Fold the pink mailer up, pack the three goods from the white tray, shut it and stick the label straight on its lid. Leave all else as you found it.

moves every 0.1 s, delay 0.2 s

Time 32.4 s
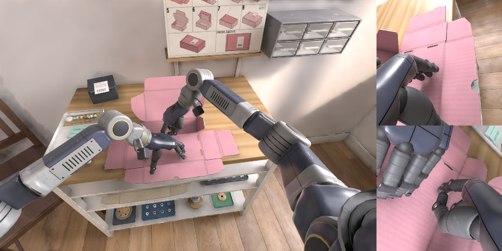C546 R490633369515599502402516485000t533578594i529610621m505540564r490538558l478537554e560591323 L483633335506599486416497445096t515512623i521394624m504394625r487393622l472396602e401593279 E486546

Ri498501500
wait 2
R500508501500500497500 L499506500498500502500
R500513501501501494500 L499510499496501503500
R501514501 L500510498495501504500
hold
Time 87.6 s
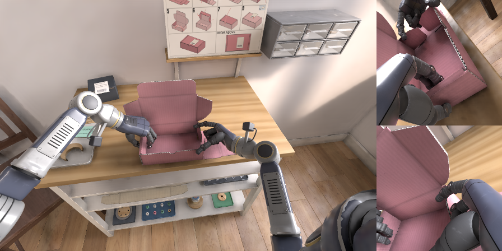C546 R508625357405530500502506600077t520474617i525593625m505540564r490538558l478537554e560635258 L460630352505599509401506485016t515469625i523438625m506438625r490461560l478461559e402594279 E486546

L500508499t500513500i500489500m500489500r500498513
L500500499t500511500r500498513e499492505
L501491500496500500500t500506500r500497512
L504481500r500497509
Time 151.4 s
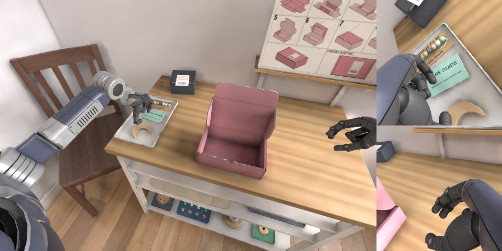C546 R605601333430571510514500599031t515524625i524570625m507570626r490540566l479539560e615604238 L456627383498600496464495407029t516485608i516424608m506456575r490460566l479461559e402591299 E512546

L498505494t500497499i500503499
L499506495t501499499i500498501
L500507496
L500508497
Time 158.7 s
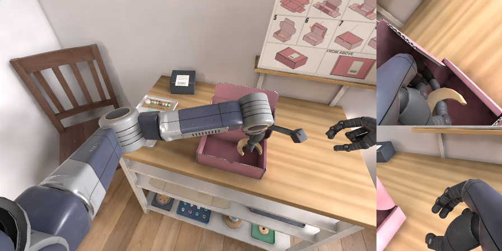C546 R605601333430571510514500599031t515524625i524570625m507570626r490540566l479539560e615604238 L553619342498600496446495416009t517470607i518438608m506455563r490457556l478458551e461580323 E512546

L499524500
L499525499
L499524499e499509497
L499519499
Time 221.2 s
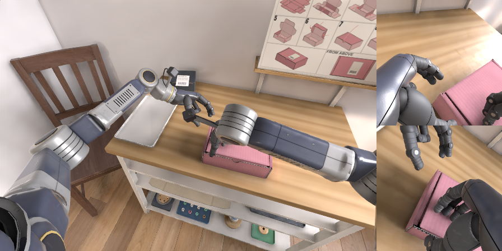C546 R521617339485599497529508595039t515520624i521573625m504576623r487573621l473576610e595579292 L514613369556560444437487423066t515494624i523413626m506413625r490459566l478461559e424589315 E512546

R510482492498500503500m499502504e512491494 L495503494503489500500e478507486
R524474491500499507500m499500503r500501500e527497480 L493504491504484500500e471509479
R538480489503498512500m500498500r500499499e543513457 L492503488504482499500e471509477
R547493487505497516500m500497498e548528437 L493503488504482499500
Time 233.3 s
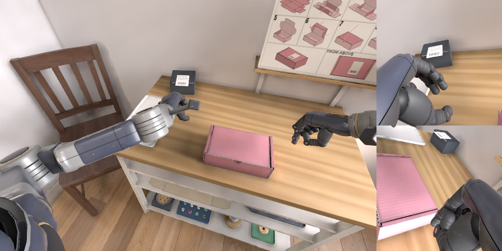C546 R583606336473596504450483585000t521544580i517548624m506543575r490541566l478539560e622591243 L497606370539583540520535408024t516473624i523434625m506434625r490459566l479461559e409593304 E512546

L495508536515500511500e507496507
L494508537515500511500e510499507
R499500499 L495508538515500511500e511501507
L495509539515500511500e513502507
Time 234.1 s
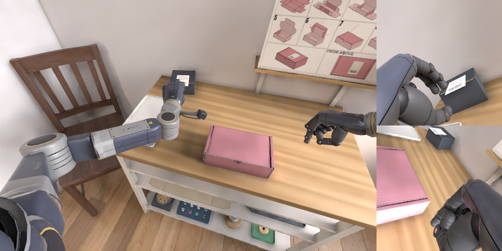C546 R590605336473596503449483585000t521544580i517548624m506543575r490541566l478539560e623589243 L493611403509565575503576435026t515474624i524433625m506433625r490459566l479461559e418591312 E512546

L500511526
L499503507
hold
hold
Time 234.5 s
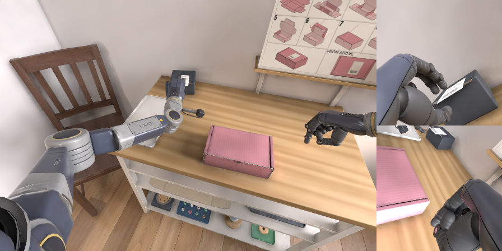C546 R590606336473596503449483585000t521544580i517548624m506543575r490541566l478539560e623590242 L492618421504557582496582443026t515474624i524433625m506433625r490459566l479461559e428591316 E512546

hold
hold
L500500500
L499500500
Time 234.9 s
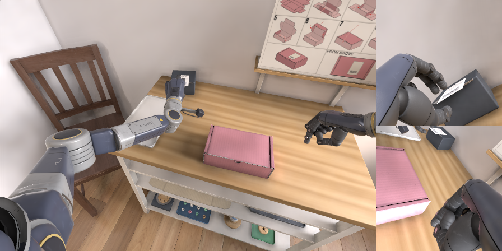C546 R590605336473596503449483585000t521544580i517548624m506543575r490541566l478539560e623590242 L492618421504557582497582443026t515474624i524433625m506433625r490459566l479461559e428591316 E512546

R498499499 L499500500
hold
hold
hold
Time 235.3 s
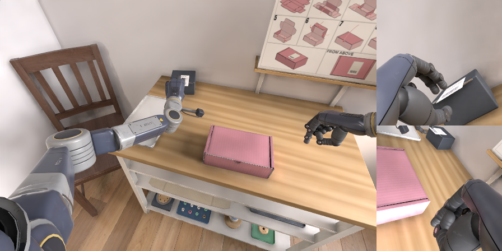C546 R590605336473596503449483585000t521544580i517548624m506543575r490541566l478539560e623590242 L492618421504557582497582443026t515474624i524433625m506433625r490459566l479461559e429591316 E512546

L500499506
L500499512
L500499515
L500499515
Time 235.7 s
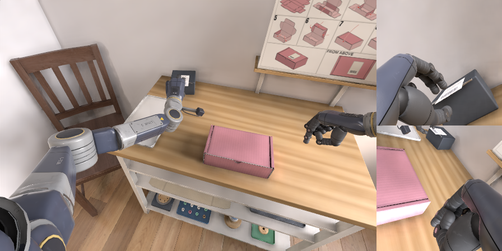C546 R589605336473596503449483585000t521544580i517548624m506543575r490541566l478539560e623590243 L492618423504557582497582443026t515474624i524433625m506433625r490459566l479461559e430591316 E512546

L500498514
L500498513
L500499507
hold
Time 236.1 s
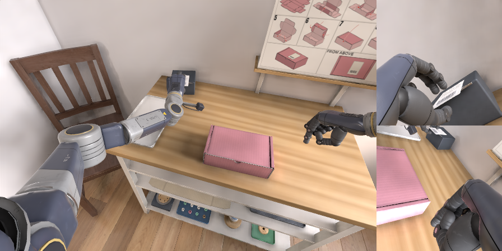C546 R589606336473596503449483585000t521544580i517548624m506543575r490541566l478539560e623590242 L492618430504557582497582443026t515474624i524433625m506433625r490459566l479461559e435590319 E512546

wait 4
L499499498
hold
hold
hold
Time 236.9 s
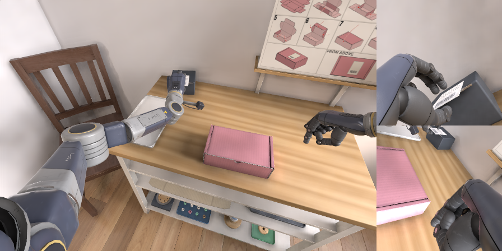C546 R589606336473596503449483585000t521544580i517548624m506543575r490541566l478539560e623590242 L492618431504557582497582443026t515474624i524433625m506433625r490459566l479461559e437590319 E512546

Lt500496500i500505500m500504500
hold
Li500505500m500504500
Lt500497500i500505500m500504500
Lt500497500i500505500m500504500
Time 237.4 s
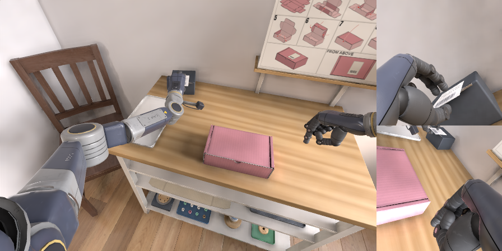C546 R589606336473596503449483585000t521544580i517548624m506543575r490541566l478539560e623590242 L492618431504557582497582443018t515470624i524438625m506436625r490459566l479461559e437590319 E512546

Li500505500m500504501
Lt500497501i500506500m500504501
Lt500497500i500506500m500505500
Lt500496500i500506499m500506499
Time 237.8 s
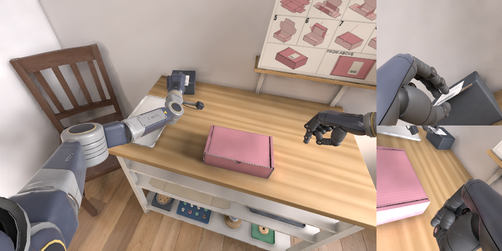C546 R589605336473596503449483585000t521544580i517548624m506543575r490541566l478539560e623590242 L492618431504557582497582443011t515468624i524443626m506441626r490459566l479461559e437590319 E512546

Lt500495500i500504500m500506500
Lt500495500m500505500
Lt500499500m500500499
Lt501495498i499504498m500501498l500500499
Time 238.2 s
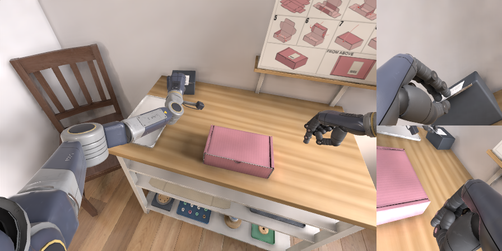C546 R589605336473596503449483585000t521544580i517548624m506543575r490541566l478539560e623590242 L492618431504557582497582443001t515464625i524448626m506447626r490459566l479461559e437590319 E512546

Lt501491496i498506497m499503497r500500497l500500497
Lt501489496i498506497m499504498
Lt501491497i498507497r500500497
Li498508497m500504498r500500497l501499498
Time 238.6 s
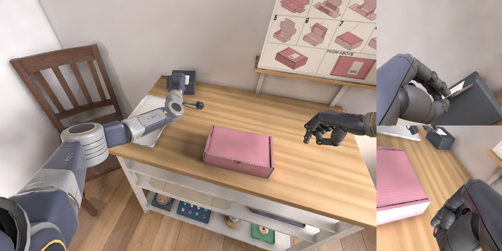C546 R589606336473596503449483585000t521544580i517548624m506543575r490541566l478539560e623590242 L492618431504557582497582443000t515462624i524448626m506448624r490459564l479461557e437590319 E512546

L499499499l501499498
L499498499r500500497l500499498
L499497499m500504499r500500497l500500498
Lt500492497l500500498
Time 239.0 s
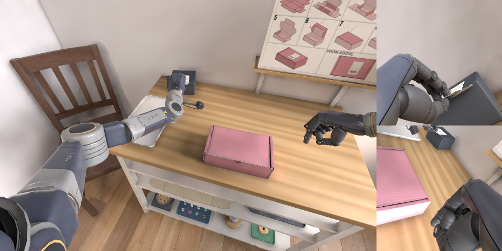C546 R589606336473596503449483585000t521544580i517548624m506543575r490541566l478539560e623590242 L492618431504557582497582443000t515461624i524449626m506449624r490460561l479460555e437589319 E512546

L499497498r500499497l500499498
L499497498
L499497498
L499497498r499499499l500499499
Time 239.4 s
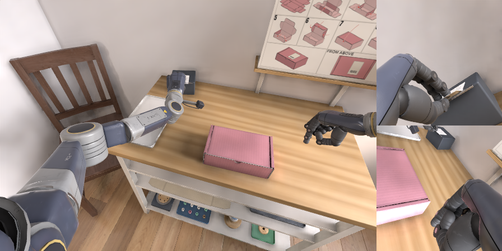C546 R589606336473596503449483585000t521544580i517548624m506543575r490541566l478539560e623590242 L492617431504557582497582443000t515461624i524449625m507449624r490459557l479459552e436589319 E512546

R500499499
hold
R499499499
hold
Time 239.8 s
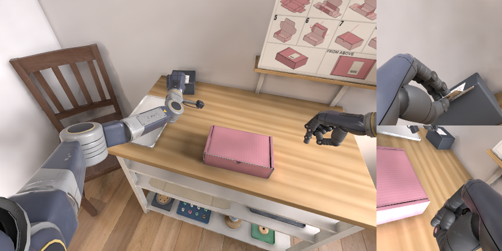C547 R590606336473596503450483585000t521544580i517548624m506543575r490541566l478539560e623590242 L492617431504558582497582443000t515461624i524449625m507449624r490458556l478458551e436589319 E512546

L499494499
L499488500
L499484502e500491504
L500484503e502490505
L500484503e501491503
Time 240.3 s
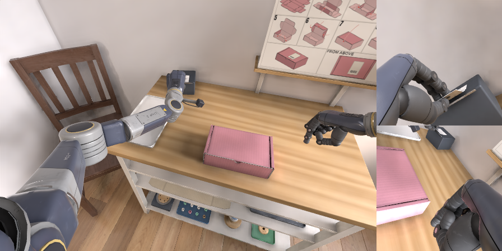C546 R590605336473596503449483585000t521544580i517548624m506543575r490541566l478539560e623590242 L492615432504557582497582443000t515461623i524450625m507449624r490458556l478458551e436588319 E512546

L500482501i499505498m499504497r500499499
L498480497
L498478492
L499480481
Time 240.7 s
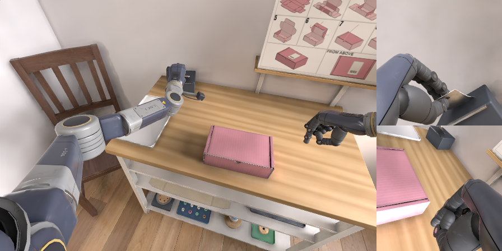C546 R590606336473596503449483585000t521544580i517548624m506543575r490541566l478539560e623590242 L493608433504558582497582443000t515461623i523451625m506449624r490458556l478458551e435584321 E512546

L501485465e476498493
L506491455501501500500e477500492
L513496454501503500500
L519499455500503500500
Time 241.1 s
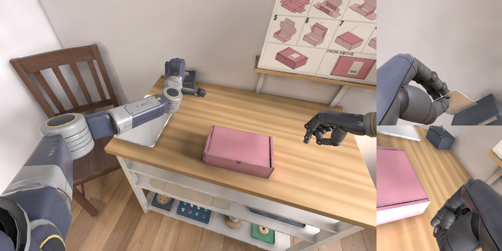C546 R590605336473596503449483585000t521544580i517548624m506543575r490541566l478539560e623590242 L493599424505557582497582443000t515461623i524451625m506449624r490457556l478458551e427582319 E512546

L522501456501503500500
L524502456501503500500e503508498
L524502456501503500500e504507499
L524501456501504499500e506509499
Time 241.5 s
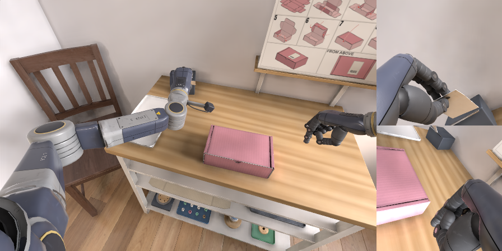C546 R590605337473596503449483585000t521544580i517548624m506543575r490541566l478539560e623590243 L501598405508556582494583444000t515461623i524451625m506449624r490457556l478458551e422586316 E512546

L524502456501504499500e509510499
L523502457501503500500e511510500
L523502457500503500500e514509501
L524501457500504500500e517509502
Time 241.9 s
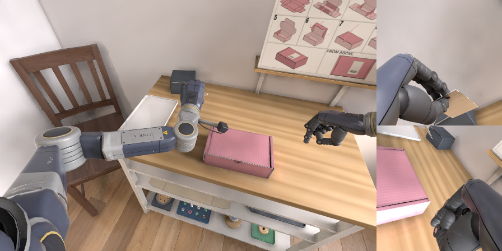C546 R590605337473596503449483585000t521544580i517548624m506543575r490541566l478539560e623590243 L512599385513555583492584446000t515461623i524451625m506449624r490457556l478458551e425590315 E512546

L524501457501504500500e519509502
L523502457501503500500e522510501
L523501456501503500500e525511500
L524502458501503500500e528511500
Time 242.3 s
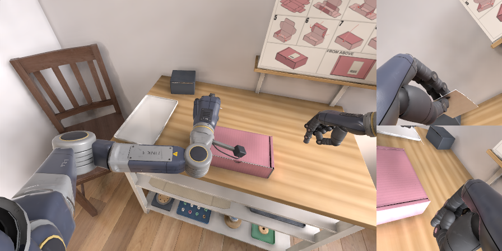C546 R590605337473596503449483585000t521544580i517548624m506543575r490541566l478539560e623589243 L524600364518554582488584447000t515461623i524451625m506449624r490457556l478458551e434595316 E512546

L527505461501503500500e533510500
L532508467e539510498
L537513475500501500500e543510495
L530512484e534507494
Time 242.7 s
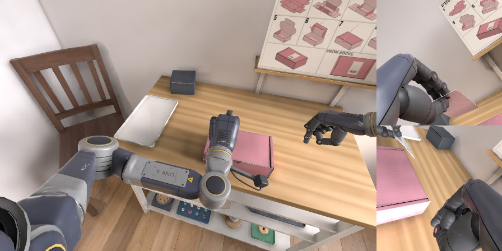C546 R590605337473596503449483585000t521544580i517548624m506543575r490541566l478539560e623590243 L534601348521553582486585449000t515461623i524451625m506449624r490457556l478458551e445598316 E512546

L513505493
L501500498
hold
hold
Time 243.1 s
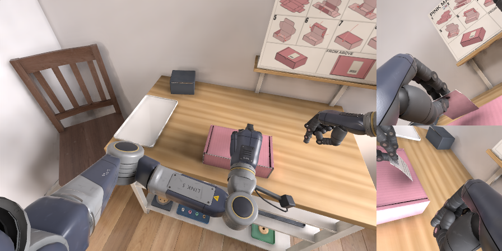C546 R589605337473596503450483585000t521544580i517548624m506543575r490541566l478539560e622589243 L546606341522553582486585449000t515461623i524451625m506449624r490457556l478458551e458601314 E512546

R489503503 L500504500499498496500
R479506507 L500509501498496493500
R475508509 L498512497499497494500
R475508509 L496512492
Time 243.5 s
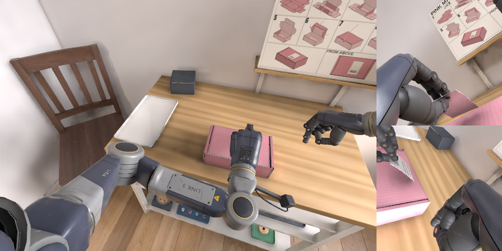C546 R588606337473596504450483585000t521544580i517548624m506543575r490541566l478539560e622590244 L547606341522553582489585448000t515461623i524451625m506449624r490457556l478458551e459602314 E512546

R475507509e497501510 L496513490501500499500
R475507509 L497514492502500500500
R476507508 L498514494502500500500
R477507508 L498512495502500500500
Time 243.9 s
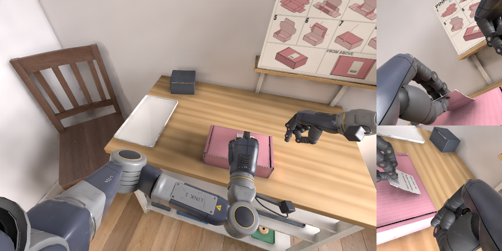C546 R577610342473596503449483585000t521544580i517548624m506543575r490541566l478539560e620592248 L546612338523552582494585447000t515461623i524451625m506449624r490457556l478458551e459606311 E512546

R486504505 L498506497
hold
hold
hold
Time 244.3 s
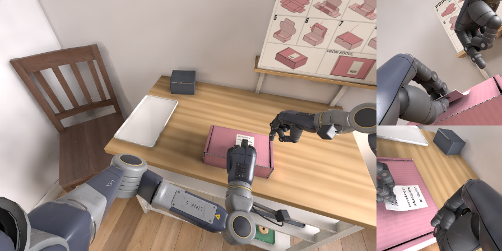C546 R568613345473596503449483585000t521544580i517548624m506543575r490541566l478539560e618593252 L545617337523550584495586450000t515461623i524451625m506449624r490457556l478458551e459608309 E512546

R499499499
R498499499
L499499500
hold
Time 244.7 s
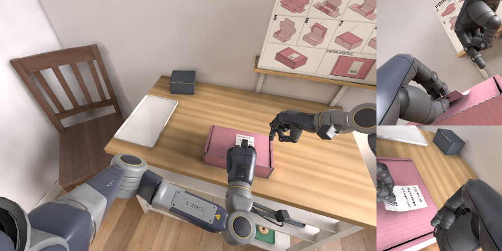C546 R569613345473596503449483585000t521544580i517548624m506543575r490541566l478539560e618593252 L545617337523550584494586450000t515461623i524451625m506449624r490457556l478458551e459608309 E512546

R499499499
hold
hold
R486500500
R474502501e497499509
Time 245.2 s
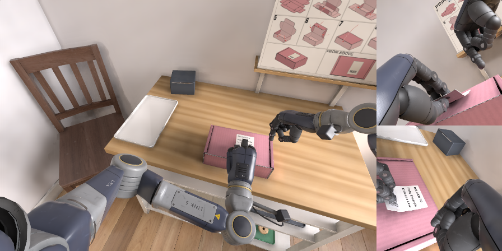C546 R568613345473596503449483585000t521544580i517548624m506543575r490541566l478539560e618593252 L545617337523550583494586450000t515461623i524451625m506449624r490457556l478458551e459608309 E512546

R469503502e497499511
R470503502e495500512 Le501498502
R474508502e494504510
R479513502e493507507
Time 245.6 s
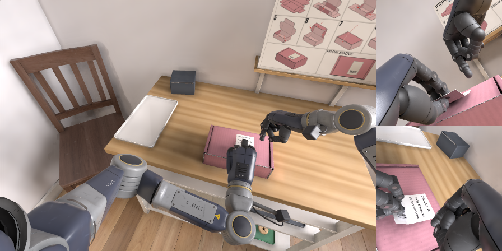C546 R560614346473596503449483585000t521544580i517548624m506543575r490541566l478539560e617593255 L545617337523550583494586450000t515461623i524451625m506449624r490457556l478458551e459608309 E512546

R487513501e495507503
R495511500
R499509499
R500511498i499504502
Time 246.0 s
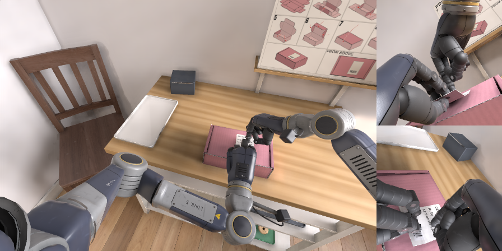C546 R551619347473596503449483585000t521544580i517548624m506543575r490541566l478539560e615595258 L545617337523550584494586450000t515461623i524451625m506449624r490457556l478458551e460608309 E512546

R500515498
R500518498i499503501
Ri500502501
R501518498
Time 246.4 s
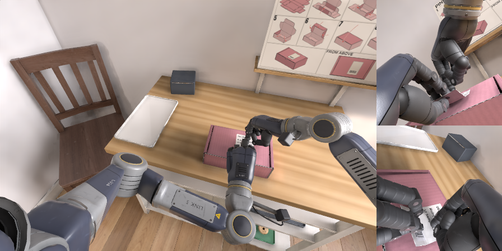C546 R551620347472596505450481584000t521544580i518546624m506543575r490541566l478539560e615597258 L546618337523550584494586450000t515462623i524451625m506449624r490457556l478458551e460608310 E512546

hold
hold
R500518498i499504501 Lt500496499i499503499m500503499
Ri499505501 Lt500499500i500501500m500501500
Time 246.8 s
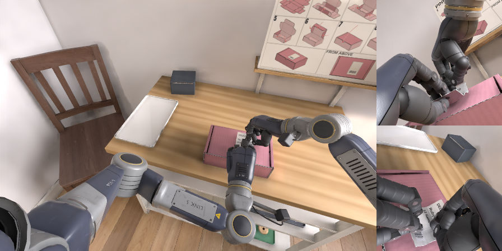C546 R551620348472596506450480584000t521544580i518545623m506543575r490541566l478539560e615597258 L546618338523550584494586450000t515462623i524451625m506449624r490457556l478458551e460608310 E512546

Ri499504501 Lt500501500i500498500m500498500
Ri499503501 Lt500502500i500497500m500496500
R501517498i499504501 Lt500503499i500495500m500495500
Lt500505500i500490501m500493501r500501502l500501501
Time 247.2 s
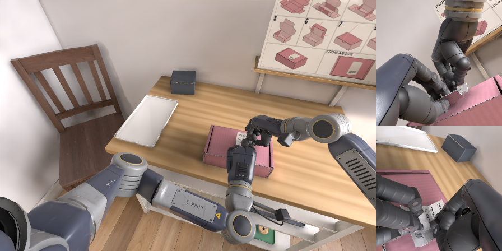C546 R551620348472596506450480584000t521543580i518544623m506543575r490541566l478539560e615597259 L546617338523550584495586450000t514463624i524451625m506449624r490457556l478458551e460608310 E512546

Ri499505502 Lt500506500i500491500m500494501r500502506l501502505
Lt501505500i500493500m500495501r500501504l500501503
Ri498506502 Lt501504500r500501503l501502505
Ri498508502 Lr500501505l500501504
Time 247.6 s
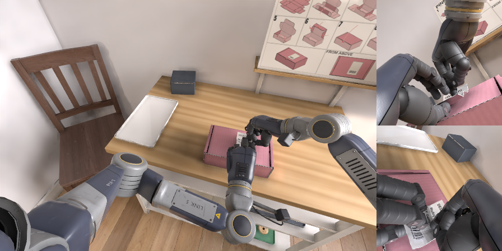C546 R551620348472596506450480584000t521543580i518544623m506543575r490541566l478539560e615597259 L546617338523550584495586450012t514469624i524442625m506441625r490459558l478459553e460608310 E512546

Ri498509503
Ri498508503 Lt501504501r500500504
Ri498509503 Ll501500501
Ri498510503
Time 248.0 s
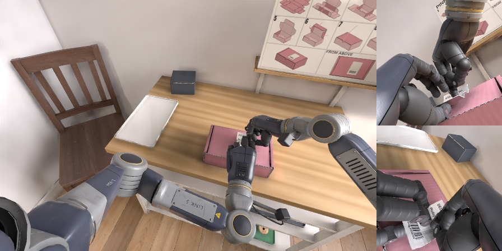C546 R551620348472596506450481584000t521544580i518545623m506543575r490541566l478539560e615597259 L546617338523550584495586450016t515470624i524439625m506439625r490460564l478461558e460608311 E512546

Ri498509503
Ri498510503
L500501499
Ri498511503 L499500497
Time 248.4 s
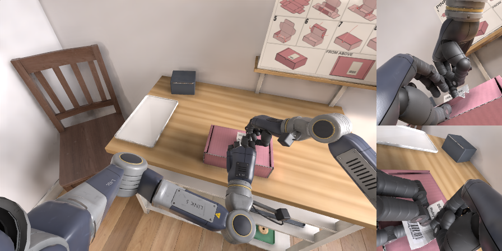C546 R551620348472596506450480584000t521544580i518545624m506543575r490541566l478539560e615597259 L546617338523550584495586450017t515471624i524439625m506439625r490460566l479461559e460608311 E512546

L499499495
Ri497513503 L499498494t500502501
Ri497512503 L499498492
L498498489
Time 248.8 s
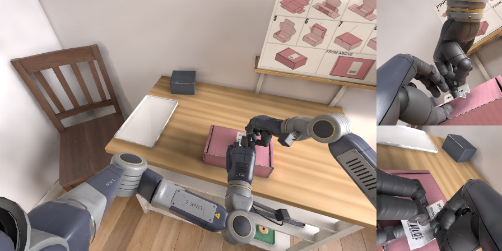C546 R551620348472596505450481584000t521544580i518545624m506543575r490541566l478539560e615597258 L545617337523550584495586450018t516472625i524439625m506439625r490460566l479461559e460608310 E512546

L497498487t499500499
L497498485t498500499
Ri497513503 L496499486t499497499e498510491
L495501484t500495499e496517485
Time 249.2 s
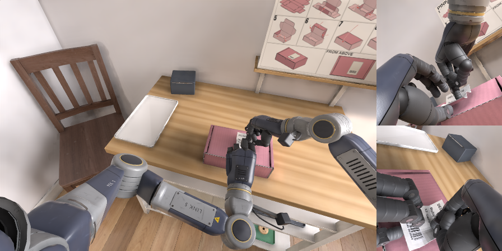C546 R551620348472596505450481584000t521544580i518546624m506543575r490541566l478539560e615597258 L544616334523550584495586450019t516473625i524439625m506439625r490460566l479461559e460609309 E512546

Ri497512503 L494501481t500496500e495518483
L494501480e496518482
Ri497513503 L495501485e497513485
Ri497514503 L498501494
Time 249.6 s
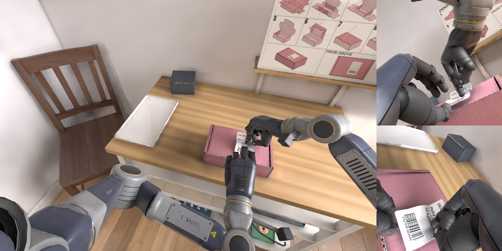C546 R551620348472596506450480584000t521544580i517547624m506543575r490541566l478539560e615597259 L542616326523550584495586450015t515469624i524439625m506439625r490460566l479461559e459615304 E512546

Ri497515503
hold
hold
Ri497516504
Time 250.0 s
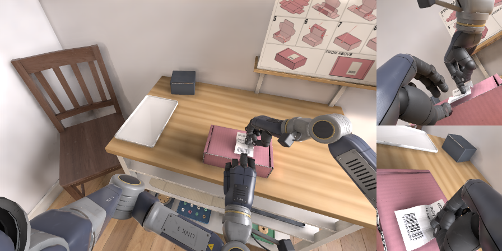C546 R551620348472596506450480584000t521544580i517547624m506543575r490541566l478539560e615597259 L541616322523550584495586450015t515468625i524439625m506439625r490460566l479461559e458618301 E512546

hold
L500502503
Ri497514503
Ri497514503
L500501502
hold
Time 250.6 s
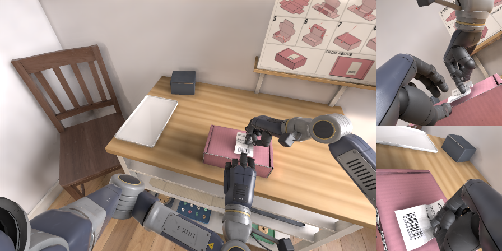C546 R551620348472596506450480584000t521544580i517548625m506543575r490541566l478539560e615597259 L541616322523550584495586450015t515468625i524439625m506439625r490460566l479461559e458618301 E512546

hold
L489495507497504503500
L473487514493509507500
L468486520490512508500e445480518
L473490524490513508500e445472517
L481495527490514508500e447468513
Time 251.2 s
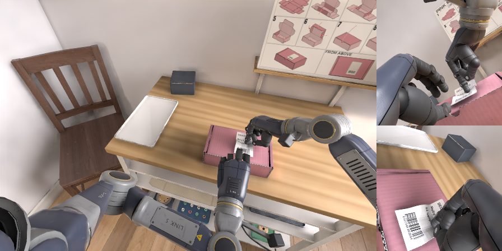C546 R551620348472596506450480584000t521544580i517548625m506543575r490541566l478539560e614597259 L536614325526555579487583446015t515468625i524439625m506439625r490460566l479461559e448616304 E512546

Ri497514503 L487499530490515507500e451464510
L489501531491515506500e454460507
L490501531491515505500e459456505
L490501532490515505500
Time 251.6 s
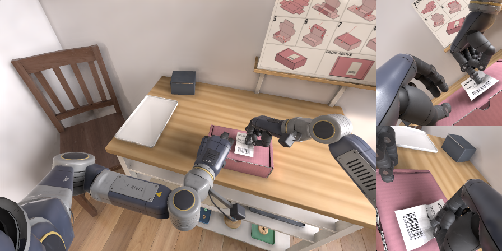C546 R551620348472596506450480584000t521544580i517548625m506543575r490541566l478539560e615597259 L527611336534569564465572440015t515468625i524439625m506439625r490460566l479461559e425602310 E512546

Ri497514503 L491501532490515506500
R499516501 L494505524494510504500
R499513502 L498514511497504501500
R499509502 L500520503
